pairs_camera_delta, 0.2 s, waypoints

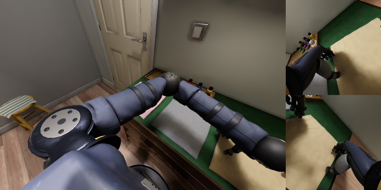R 526 314 326, 0 70 71, 49 -62 61, 62, tips 15 9 125, 21 85 125, 4 86 125, -12 86 122, -28 88 110. L 371 216 422, -1 70 71, -53 60 -60, 62, tips 15 -8 124, 21 -85 125, 4 -86 125, -13 -86 122, -28 -88 109. Base. Camera 490, 0 -70 -72

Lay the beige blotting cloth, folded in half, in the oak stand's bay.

R: position x=+0 y=+11 z=+12 grip=-1 thumb thumb_x=+0 thumb_y=+0 thumb_z=+0 index index_x=+0 index_y=+0 index_z=+0 middle middle_x=+0 middle_y=+0 middle_z=+0 ring ring_x=+0 ring_y=+0 ring_z=+0 little little_x=-1 little_y=+2 little_z=-1 | L: position x=+0 y=+12 z=+12 grip=+1 thumb thumb_x=+0 thumb_y=+0 thumb_z=+0 index index_x=+0 index_y=-1 index_z=+0 middle middle_x=+0 middle_y=-1 middle_z=+0 ring ring_x=+0 ring_y=+0 ring_z=+0 | base forward=+0 left=+0 turn_left=+0.0
